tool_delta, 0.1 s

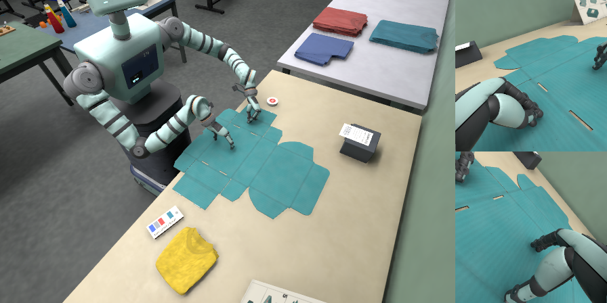R -51 784 659, 4 100 -2, 83 -4 -56, 79, tips 13 -2 105, 18 88 105, 4 90 105. L 70 785 785, -35 85 -40, -74 1 67, 0, tips 11 -43 101, 18 -39 104, 4 -33 99. Base. Camera 1579, -3 79 61, 100 4 0

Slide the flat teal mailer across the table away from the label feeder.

R504463503499499500502t501490497i500501500m500500500 L501536502499501501500t505478486i497518490m500501501 B500500500
